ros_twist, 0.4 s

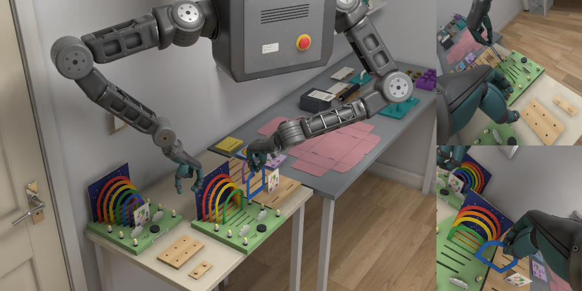R 49 19 200, 18 2 -98, 86 48 16, 0, tips 15 41 125, 24 54 125, 7 52 126, -10 42 56. L -3 285 222, -13 21 -97, -20 95 24, 40, tips 15 -19 124, 24 -74 125, 6 -74 125, -10 -40 66. Base. Camera -1431 738 1244, 80 -32 -50, -38 -92 -3

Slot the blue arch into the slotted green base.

right_twist: {linear: {x: -0.067, y: 0.169, z: -0.093}, angular: {x: -0.11, y: -0.10, z: -0.01}}
right_gripper: {position: 0.000}
right_thumb: {thumb_x: 0.000, thumb_y: 0.000, thumb_z: 0.000}
right_index: {index_x: 0.000, index_y: 0.000, index_z: 0.000}
right_middle: {middle_x: 0.000, middle_y: 0.000, middle_z: 0.000}
right_ring: {ring_x: 0.000, ring_y: 0.000, ring_z: 0.000}
left_twist: {linear: {x: 0.000, y: 0.000, z: 0.000}, angular: {x: 0.00, y: 0.00, z: 0.00}}
left_gripper: {position: 0.040}
left_thumb: {thumb_x: 0.000, thumb_y: 0.000, thumb_z: 0.000}
left_index: {index_x: 0.000, index_y: 0.000, index_z: 0.000}
left_middle: {middle_x: 0.000, middle_y: 0.000, middle_z: 0.000}
left_ring: {ring_x: 0.000, ring_y: 0.000, ring_z: 0.000}
cmd_vel: {linear: {x: 0.000, y: 0.000}, angular: {z: 0.000}}
